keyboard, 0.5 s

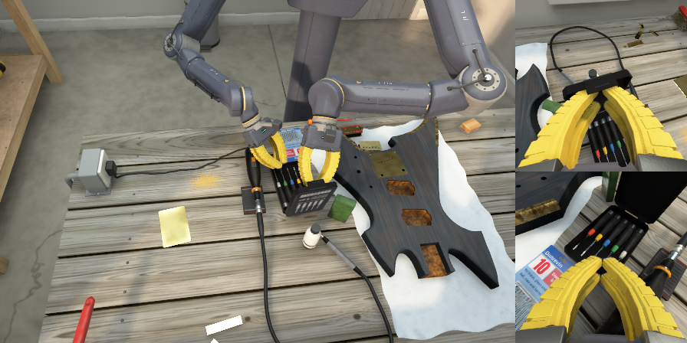R 109 869 613, 55 67 -50, -67 0 -74, 0. L 179 734 453, -12 64 -76, -99 -14 4, 6. Camera 903, 4 83 56, 100 -4 0

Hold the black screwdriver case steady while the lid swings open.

L> d1 s2
